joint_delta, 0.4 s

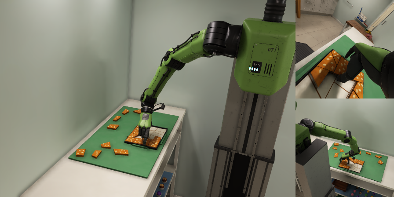R joints -60 41 49 57 29, -63 -483 885, 9 3 -100, 96 25 10, 48, tips 15 3 124, 15 89 125, 6 43 68, -10 41 60. Torso joints 925. Base. Camera 1148 16 1618, -86 -36 -36, -41 91 7

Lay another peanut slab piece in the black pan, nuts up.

R460541506577571504t500498500i500503500m500500505r500499505 B500500500
